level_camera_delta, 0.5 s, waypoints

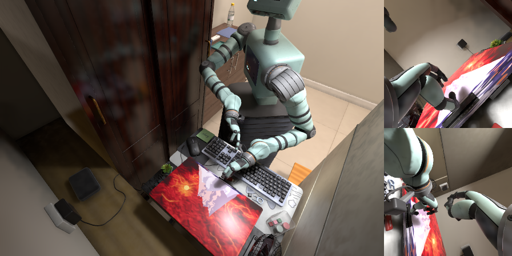R 174 655 495, -32 74 -59, 18 -57 -80, 0, tips 27 65 80, 24 92 102, 4 34 54. L 155 748 386, -52 76 -38, 59 64 49, 19, tips 14 -18 90, 14 -61 91, 5 -37 62. Camera 836, 1 74 67, 100 -2 0

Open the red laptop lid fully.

R450582518508528469500t501500500i500500500m500500500 L506513509495500504501t500500499i499499500m500500501
